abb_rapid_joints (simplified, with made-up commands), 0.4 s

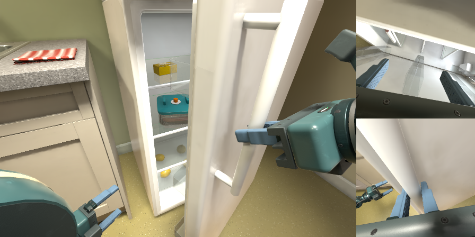R joints 91 35 -63 134 -106 67 44, 357 35 865, 42 71 -57, 86 -51 0, 22. L joints -52 80 -30 121 -92 -68 54, 275 352 530, 98 -10 -15, 15 0 99, 100. Torso joints 88. Base. Head 27 33. Camera 108 41 1036, 74 39 -55, 46 -89 0
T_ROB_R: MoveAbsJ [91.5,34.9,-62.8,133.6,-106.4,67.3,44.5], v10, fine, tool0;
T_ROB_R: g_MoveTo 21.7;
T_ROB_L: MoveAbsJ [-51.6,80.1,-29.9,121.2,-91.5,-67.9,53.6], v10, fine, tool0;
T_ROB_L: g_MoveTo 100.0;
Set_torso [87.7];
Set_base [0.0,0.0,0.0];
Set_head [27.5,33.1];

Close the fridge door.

T_ROB_R: MoveAbsJ [95.8,16.1,-70.1,121.1,-119.3,71.6,58.1], v300, fine, tool0;
T_ROB_R: g_MoveTo 16.0;
T_ROB_L: MoveAbsJ [-51.1,80.3,-31.1,120.6,-91.7,-68.7,54.0], v20, fine, tool0;
Set_torso [88.9];
Set_base [0.1,0.0,0.0];
